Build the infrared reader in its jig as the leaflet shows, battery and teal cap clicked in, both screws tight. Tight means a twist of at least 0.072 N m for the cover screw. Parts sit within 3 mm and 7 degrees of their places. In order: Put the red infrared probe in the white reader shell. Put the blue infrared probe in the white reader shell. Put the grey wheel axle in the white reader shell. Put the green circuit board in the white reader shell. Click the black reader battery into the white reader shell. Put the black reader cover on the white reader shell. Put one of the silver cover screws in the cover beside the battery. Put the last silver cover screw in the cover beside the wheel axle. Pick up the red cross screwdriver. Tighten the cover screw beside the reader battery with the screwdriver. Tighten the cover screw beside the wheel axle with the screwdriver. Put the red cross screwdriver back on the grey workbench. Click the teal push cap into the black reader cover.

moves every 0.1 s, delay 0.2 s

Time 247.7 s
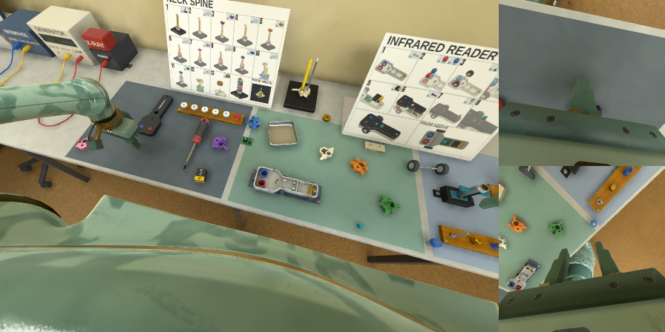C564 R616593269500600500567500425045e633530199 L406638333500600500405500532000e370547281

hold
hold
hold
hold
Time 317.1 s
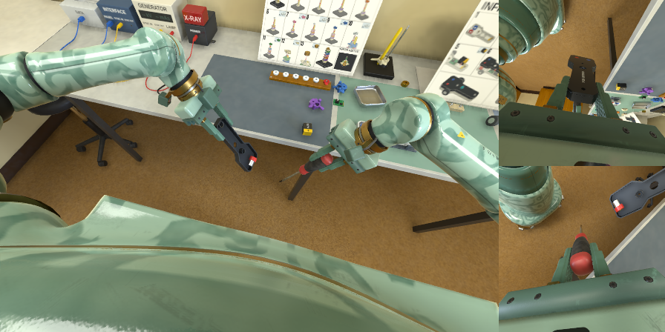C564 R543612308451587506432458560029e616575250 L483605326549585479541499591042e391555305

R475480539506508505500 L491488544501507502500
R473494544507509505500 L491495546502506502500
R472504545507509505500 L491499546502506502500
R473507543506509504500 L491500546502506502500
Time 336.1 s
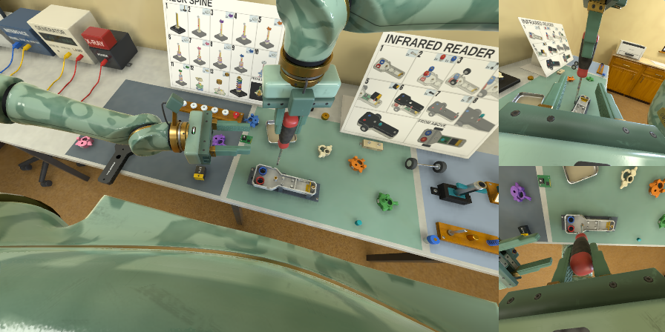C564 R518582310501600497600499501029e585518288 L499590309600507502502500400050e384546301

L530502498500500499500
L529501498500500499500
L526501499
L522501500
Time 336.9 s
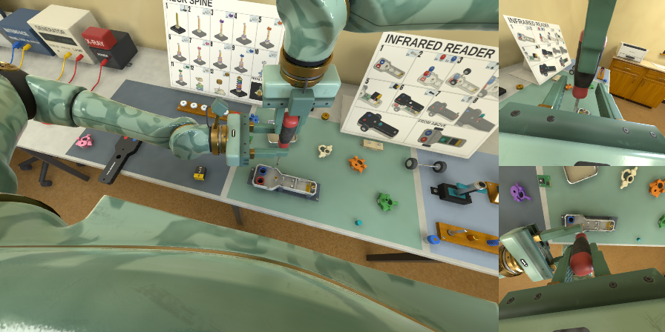C564 R518582310501600497600499501029e585518288 L520591308600505501501500400050e398559310

hold
L500500500500500500460
L500500500500500500460
L500500500500500500462
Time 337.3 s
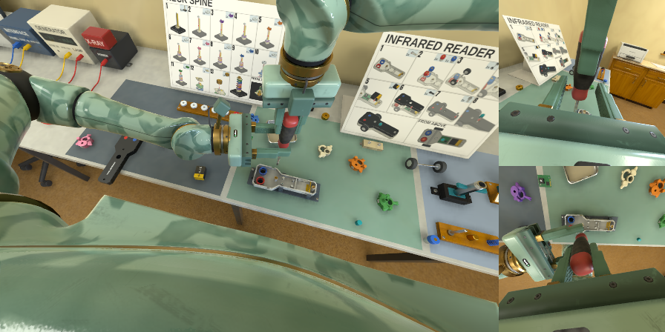C564 R518582310501600497600499501029e585518288 L521591308600505501501500400050e399559310

hold
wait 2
R500499500500500500522
hold
hold
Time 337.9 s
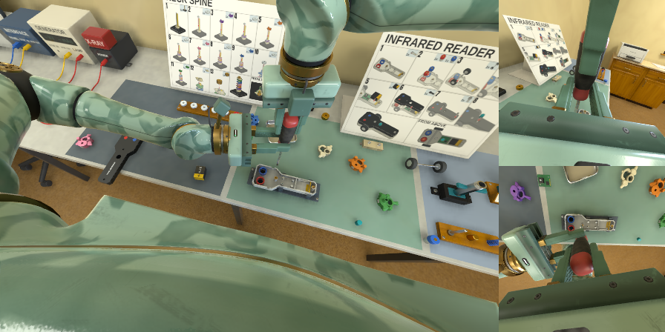C564 R518582310501600497600499501029e585518288 L521592308600505501501500400027e399559310

L500499499
R500494499
R500484499
R500473499
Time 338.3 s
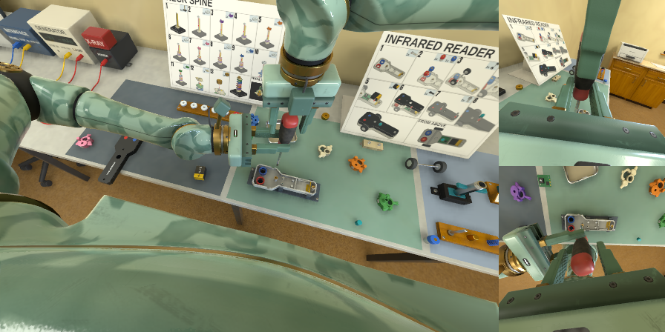C564 R518582310501600496600499501051e585518288 L521592308600505501501500400027e399559310

R500465499
R504465498500502500494 L495499506499494501500e494502495
R512472494501506500500 L486499517497485503500e484503488
R523485489501509500500 L478500526496477504500e483498488
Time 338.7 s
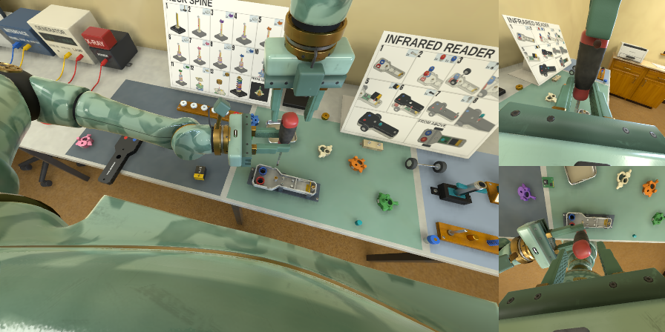C564 R518570310501600497600499501051e585512287 L521592308600505502502500400027e399559310

R535504483500510500500 L472502532495471506500e486491493
R545519479500511500500 L468504538494466507500e491490497
R551527476500511500500 L464505541493463509500
R554529474500512499500 L460504542492460509500
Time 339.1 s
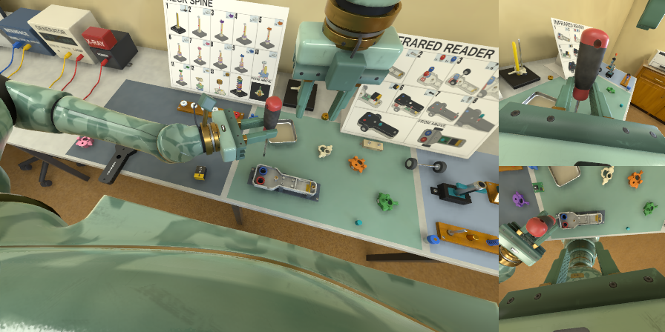C564 R529567305500600498599500488045e595509281 L511592320593514535536494407027e393558306

R555530473500512499500 L456504541492459509500
R555529474500512499500 L455505539491460510500
R556529474500512500500 L453510537486463512500
R555529474500512500500 L452516531481468513500e507496507
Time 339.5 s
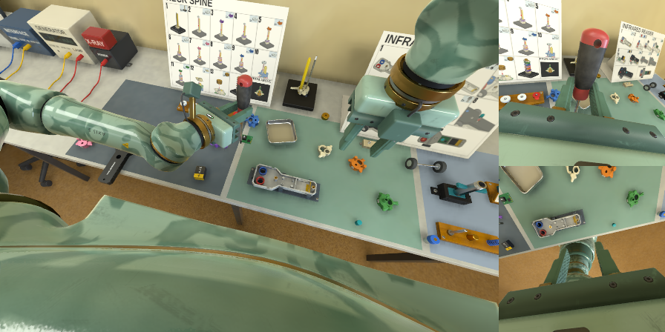C564 R551579294500600499596500471045e615517267 L494594337558531575580493441027e392558305

R555529473500512499500 L453524522474477514500
R554529474500512499500 L457529513469486514500
R555529474500512499500 L461532505464494512500
R556529474500512499500 L466532498463499509500
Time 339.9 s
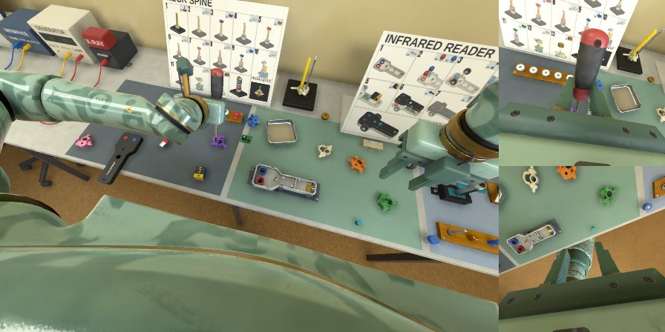C564 R574591284499600499589500455045e630526243 L475603348519563576597500476027e393557307

R555529474500512499500 L468531495463501508500
R555530474500512499500 L469532494463502507500
R556530474500512499500 L473538494467503506500
R555531475500512499500 L479544495474503505500
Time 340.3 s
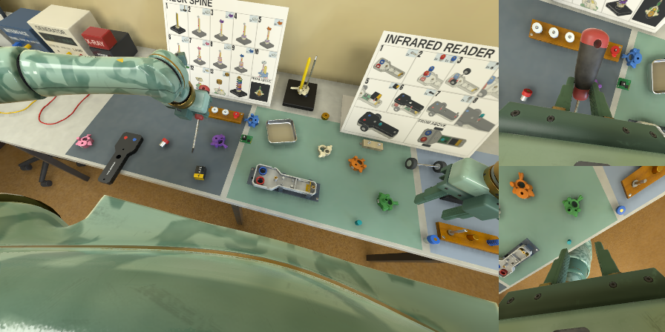C564 R597604274499600500580501440045e635535216 L460617348506594533597502477027e390549306

R547537479500511499500 L488540496485502503500
R536542483500509498500 L495530498
R520538490500506498500 L499516500
R508530496500503499500 L500506500
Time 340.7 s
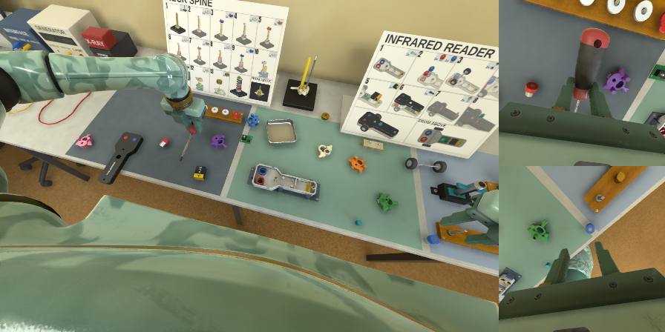C564 R618618264499600500569501428045e633539197 L453633346501600502596499474027e394553309

R502517500
hold
hold
R500500499
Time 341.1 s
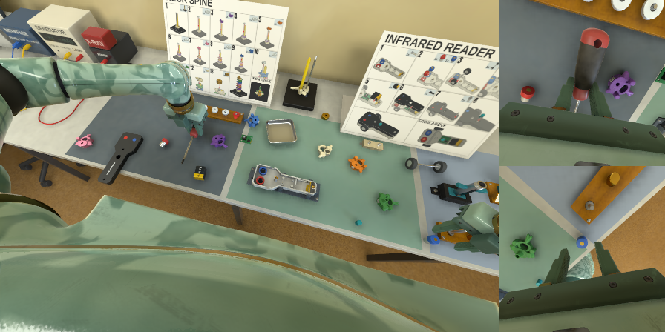C564 R621629263500600500566500425045e633540199 L453637346501600502596499474027e395555309

R500500500
L500500500
L500506500
L500512500499500501500
L499515500
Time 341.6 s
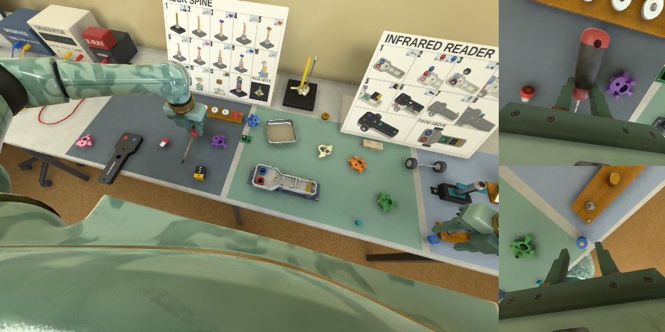C564 R621629263500600500566500425045e633540200 L453637346501600502596499474027e395555309

L499513501499499500500
L500508500
L500502500500500500500
hold
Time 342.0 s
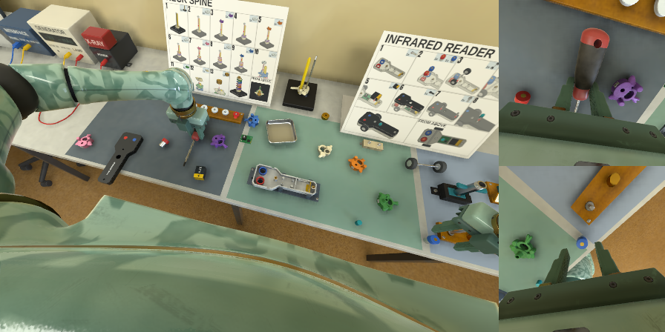C564 R621629263500600500566500425045e633540200 L453642346500600501597500474027e397558309

hold
L500499499500500500515
hold
hold
hold
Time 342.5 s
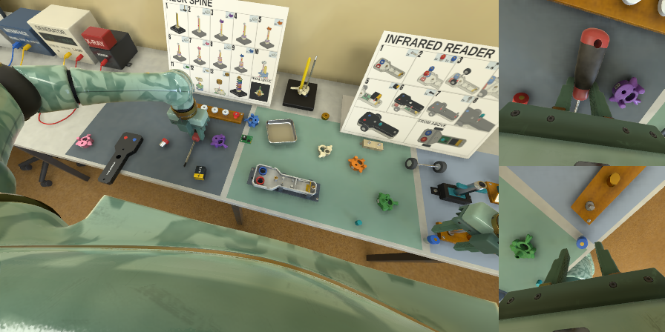C564 R621629263500600500566500425045e633540200 L453643346500600501597500474027e397558309

L500500500
hold
L500498500
L500490500
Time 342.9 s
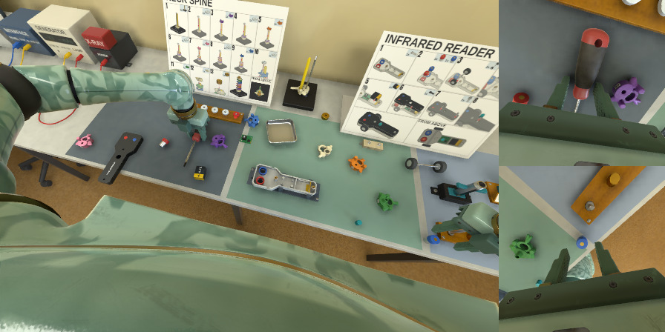C564 R621629263500600500566500425045e633540200 L453643346500600501597500474042e397558309

L500481500
L500474499
L500469499500497500503
L499463501504484502500
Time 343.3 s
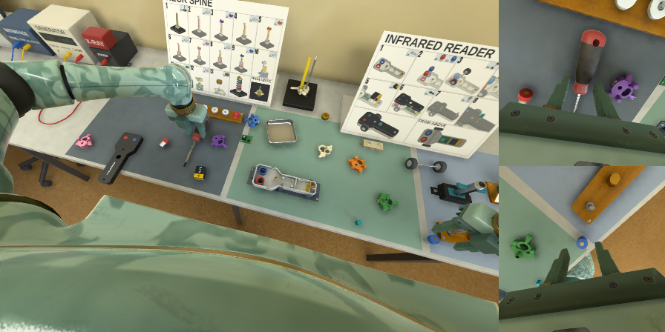C564 R621629263500600500566500425045e633540200 L453638346500600501597500474042e396556309

L499458502508470504500e497476503
L498451502511457506500
L497444501512450508500
L496440501513446508500
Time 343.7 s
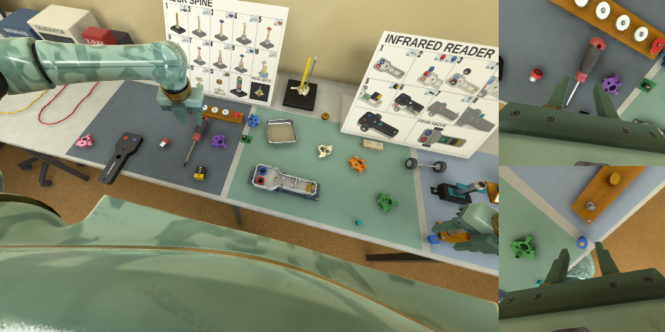C564 R621629263500600500566500425045e633540200 L453622347495600508600504503044e393549309

L496441500514445509500
L492449500512445510500
L488461499510445511500e526456511
L481480499507445513500e528463510
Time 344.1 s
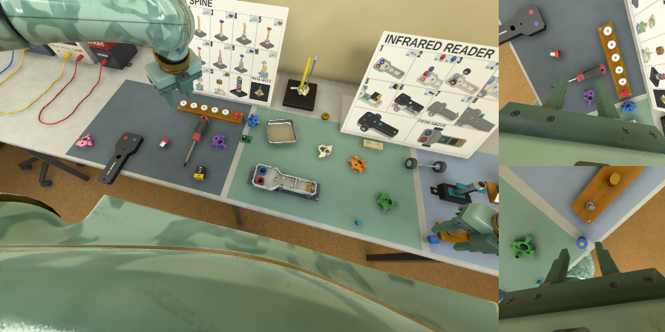C564 R621629263500600500566500425045e633540200 L451598347473595516568507573045e397534313

L474497499504444515500
L468516499501445515500
L465532499498445515500e519515511
L468547498496449514500e514540512
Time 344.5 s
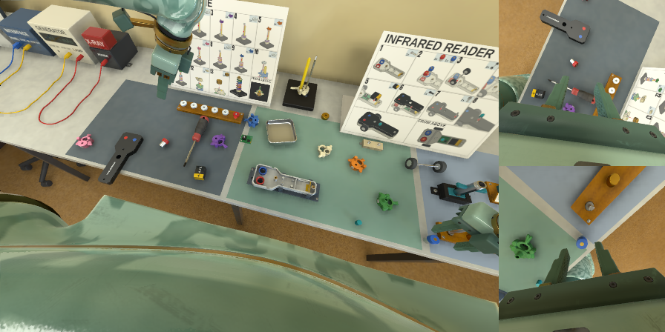C564 R621629263500600500566500425045e633540200 L442592347451587493494504600045e407520317

L473557498495453513500e513554510
L484562497496464510500e517558507
L493562497497474506500e520559503
L499552497498483503500e520548499
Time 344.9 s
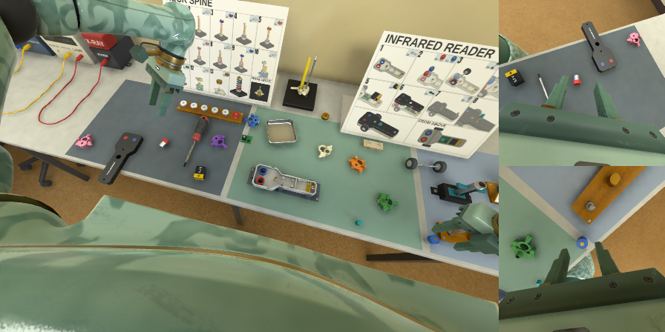C564 R621629263500600500566500425045e633540200 L430612346454575452429501571045e415533321

L500539497499489502500e517537497
L501521499e510521498
L500507500500499500500e502507498
hold
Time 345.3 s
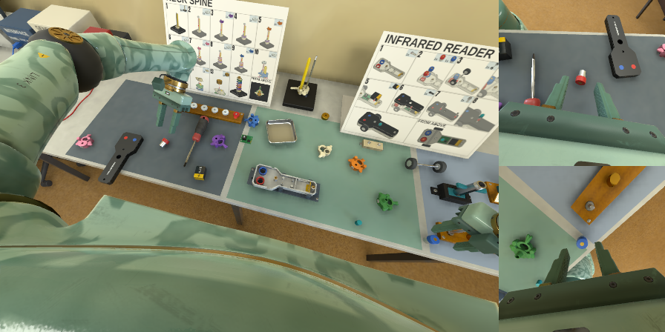C564 R621629263500600500566500425045e633540200 L429632345463570439414499552045e423554322

hold
hold
hold
L498508496500503499500
L495517493500505499500
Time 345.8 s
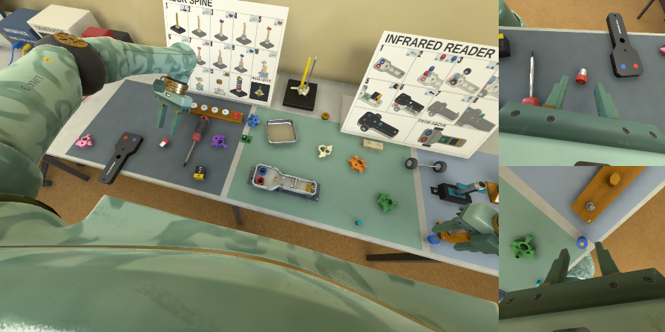C564 R621629263500600500566500425045e633540200 L429632345463570439415500552045e424555322

L494519492500505500500
L495515493501503500500
L495511493
L495508493500501500500
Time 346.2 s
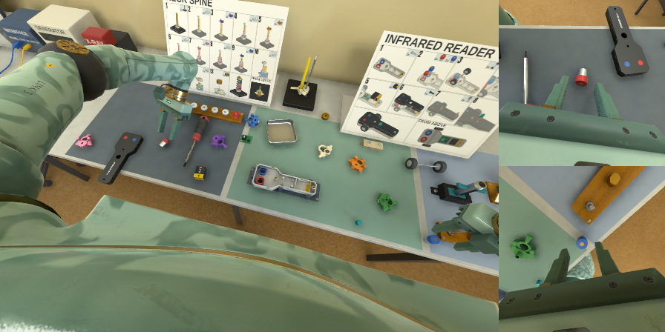C564 R621629263500600500566500425045e633540200 L428637343460571441417500556045e423558321

L497505496
hold
L500499500
hold
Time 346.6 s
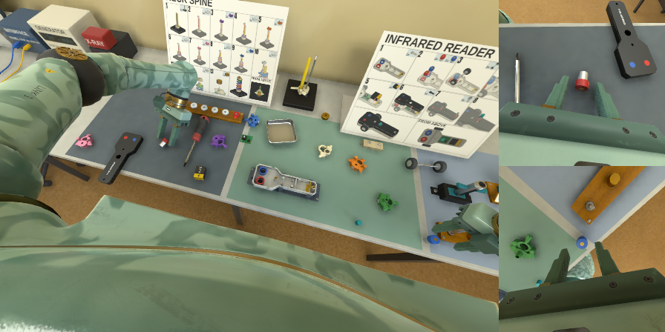C564 R621629263500600500566500425045e633540200 L426641340459571442418500558045e421560320

L499499499500500500460
L499500500500500500460
L500500500500500500470
hold
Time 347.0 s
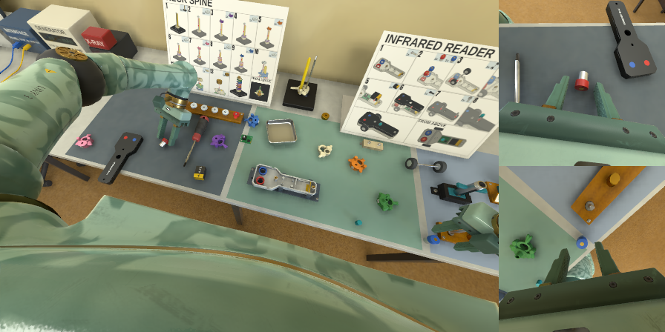C564 R621629263500600500566500425045e633540200 L426641340459571442418500558030e421560320

hold
hold
L500488500502500499500
L500478499505500497500
L498481499513499490500
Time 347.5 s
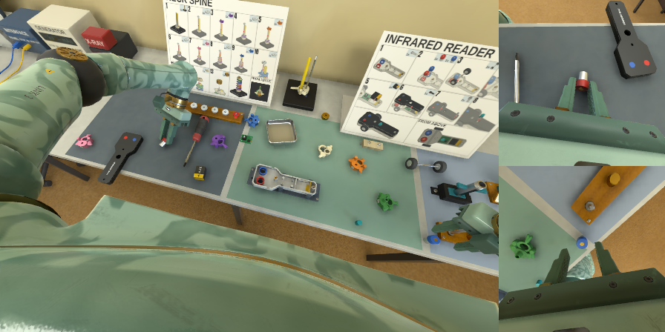C564 R621629263500600500566500425045e633540200 L426641340459571442418500558021e421560320

L499491499521499484500
L499497500526500481500
L500498501527500481500
L501499501527500481500
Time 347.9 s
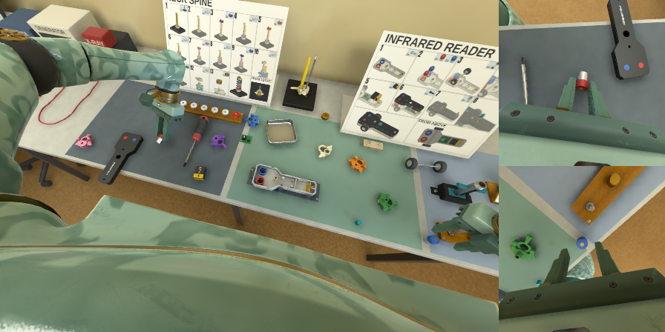C564 R621629263500600500566500425045e633540200 L426635340469584456418500558021e404550316

L501498501527500480500
L500497501527500480500
L500496502527500480500
L500496502528500481500
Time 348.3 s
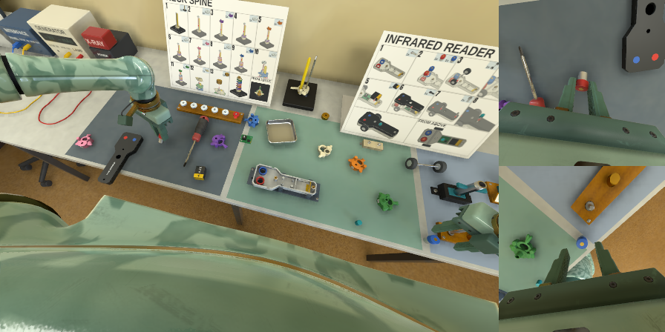C564 R621629263500600500566500425045e633540200 L426635341494600492418500558021e382547299

L500496501527500481500
L500499500524501483500
L500503500520501486500
L500509499512501491500
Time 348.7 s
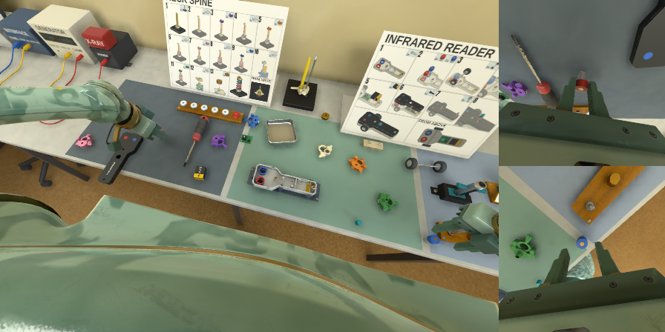C564 R621629263500600500566500425045e633540200 L426633342521593531418500557021e370544282

L500514498
L500514499
L499510500
hold
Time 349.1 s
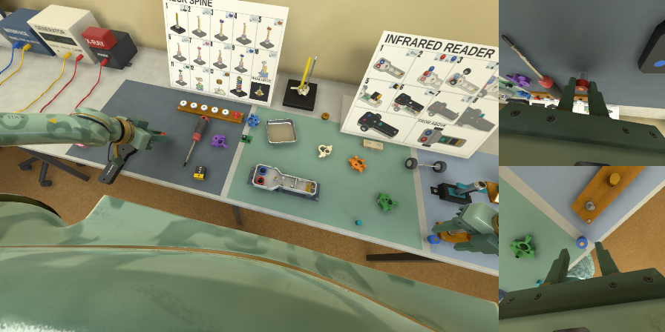C564 R621629263500600500566500425045e633540200 L427636341534582547418500558021e368544277

hold
hold
hold
L500500500500500500524
hold
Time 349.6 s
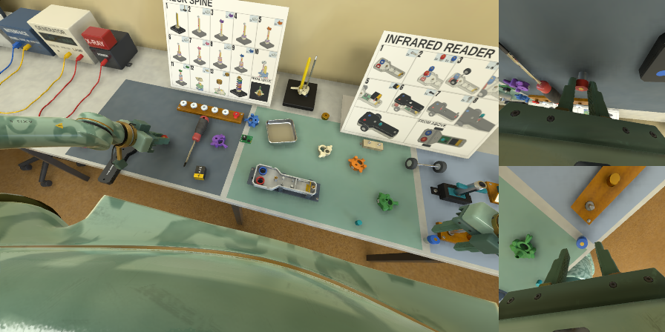C564 R621629263500600500566500425045e633540200 L427639341533582547418500558021e369546278

hold
hold
L499498499
L498489497
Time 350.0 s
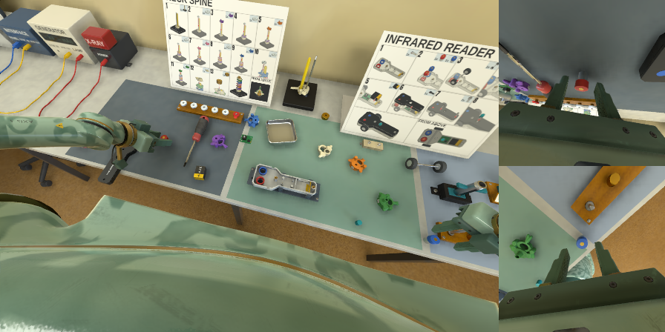C564 R621629263500600500566500425045e633540200 L427639341533582547418500558045e369546278

L497480496499499501500
L498479498493495504500
L499484500484491508500
R500500500 L501490501475487512500
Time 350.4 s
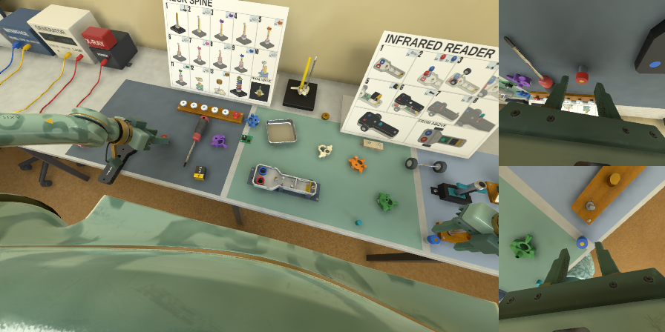C564 R621629263500600500566500425045e633540200 L426634340532583546418500557045e367543276

L503493501469485515500e521506541
L503494501470486514500
L503494501476488512500
L502497499486493507500
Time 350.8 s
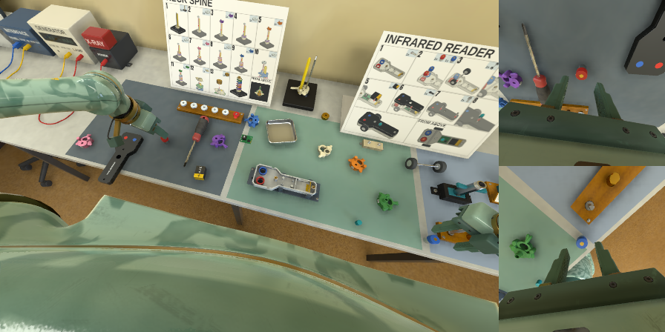C564 R621629263500600500566500425045e633540200 L426629341510598517408502540045e371544284

hold
hold
hold
hold
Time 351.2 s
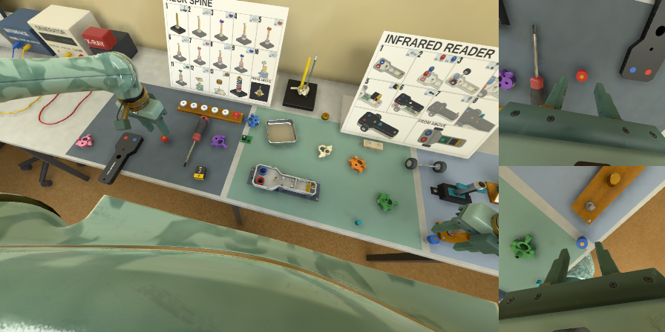C564 R621629263500600500566500425045e633540200 L426628341501600501405500532045e378545294

hold
L500500500
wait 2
L500509501
L500519501499500500500
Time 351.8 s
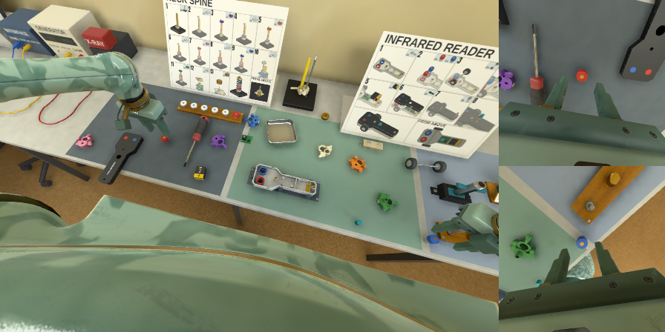C564 R621629263500600500566500425045e633540200 L426629341500600501405500532045e378545294

L500523500
L500519500
L500511500
L500504500
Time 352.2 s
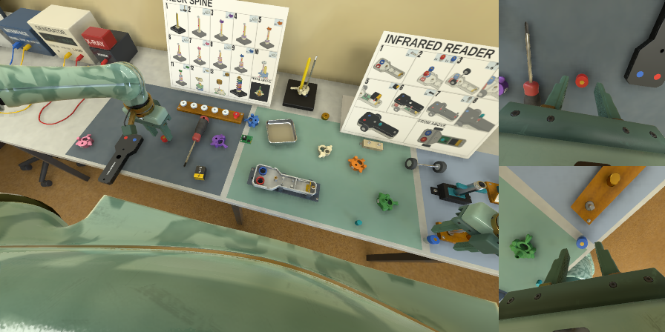C564 R621629263500600500566500425045e633540200 L426636341500600499405501532045e380548296

hold
hold
L500499500500500501460
L500499500500500501460
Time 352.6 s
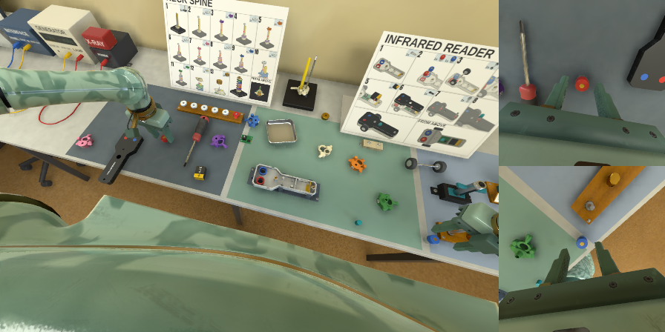C564 R621629263500600500566500425045e633540200 L426638341500600500405501532045e380549296

L500499500500500500463
hold
hold
hold
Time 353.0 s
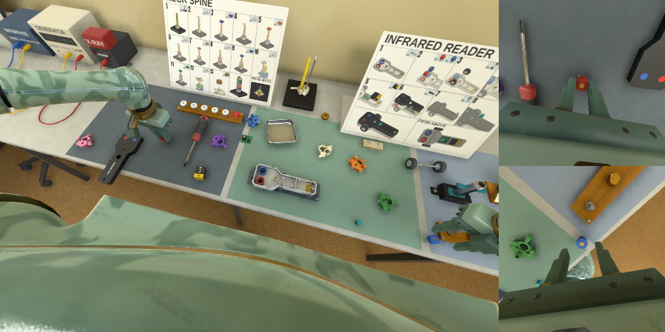C564 R621629263500600500566500425045e633540200 L426638341500600499405500532021e380549297

R498487508 L500494499
R497472517 L500487499
R495459526 L500481500
R495453531 L500477500
R494449533 L501467499500499500500
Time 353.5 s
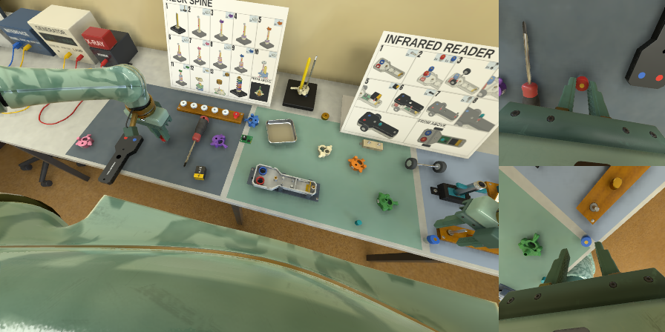C564 R621624266500600500566500425045e634539201 L426635341500600500405500532021e380548296

R494450532 L506460497
R495457527 L524465489500499500500
R497467521 L543478480499499500500e511493515
R499481512 L556489474499499500500
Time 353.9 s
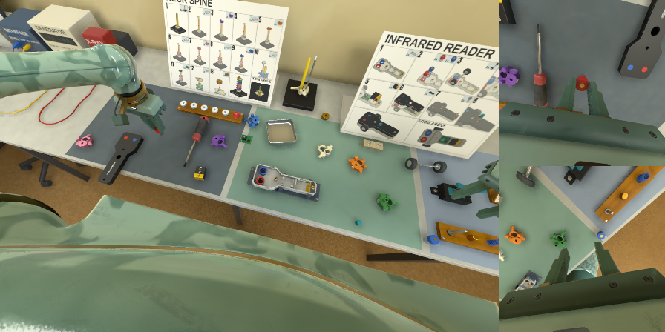C564 R618603279500600500566500425045e635537209 L427622341500600500405500531021e377544294

L559495472499499500500
L559498472
L559498472500499499500
L559498472500498499500
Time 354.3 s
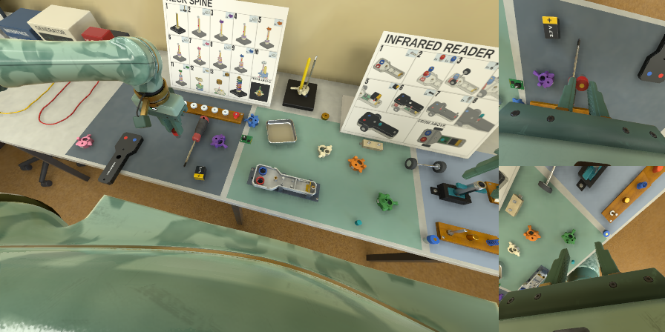C564 R617594285500600500566500425045e635534215 L448616331499600500404500529021e384543302

L559498471
L560498471499499499500
L560497472499499499500
L560497472
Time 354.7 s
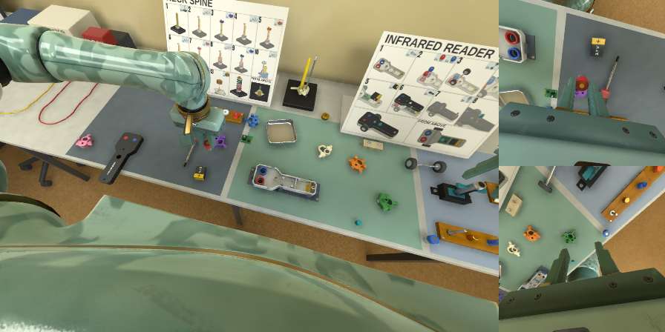C564 R617594285500600500566500425045e635534215 L472616320500600500404500528021e402544315

L557500473500499500500
L549512476
L538524482500499499500
L521528490
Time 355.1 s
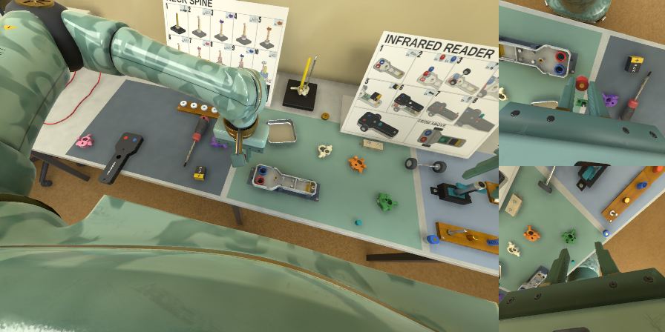C564 R617594285500600500566500425045e635534215 L497615308499600499404499526021e428544324

L507526497
L499516500
hold
hold
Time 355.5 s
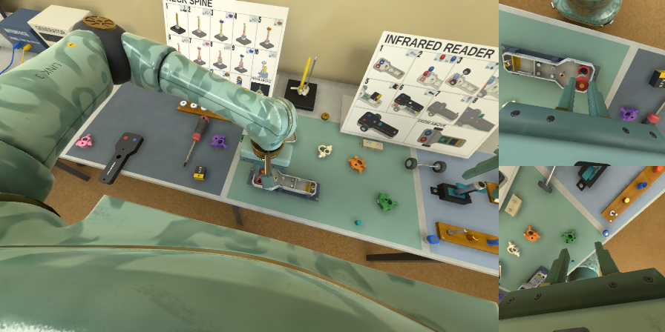C564 R617594285500600500566500425045e635534215 L508625303500600499403500525021e440552324

L500500500
L500501500
L499507500
L498513499
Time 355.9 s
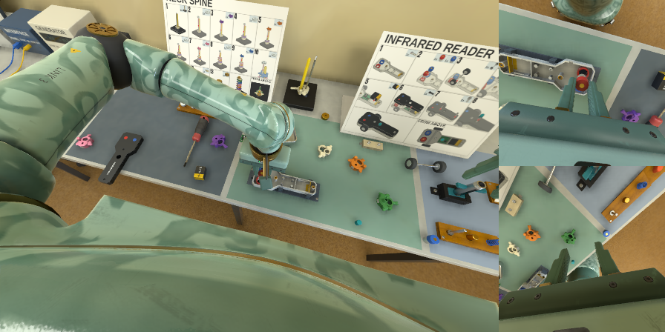C564 R617594285500600500566500425045e635535215 L507627303500600499403500525021e440553324

L498516499
L499515499
L500513500
L500512500
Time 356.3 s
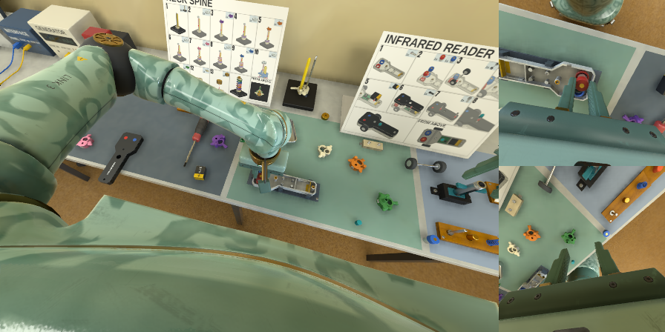C564 R617594285500600500566500425045e635535215 L507632303500600499403500525021e440556323

L499507500
hold
L499502500
hold
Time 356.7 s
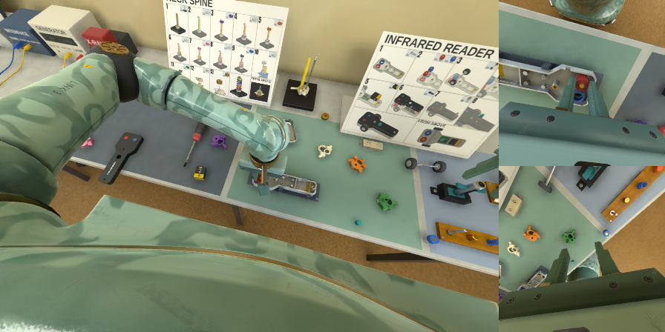C564 R617594285500600500566500425045e635535215 L507636303500600499403500525021e440559322

R500501498 L499502500500500500513
R501511488
R504523476 L500500500
R507536463 L500493499
R508544456 L500485499
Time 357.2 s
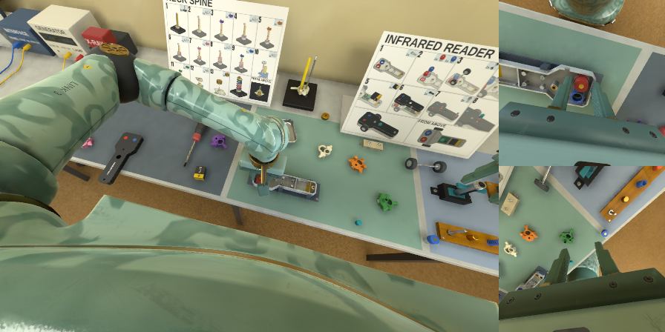C564 R618598282500600500566500425045e635535213 L507637303500600499403500526034e440560322

R506550460 L500479500
R504552469e494507481 L499474501
R503546482 L491467505
R501533493 L481461511
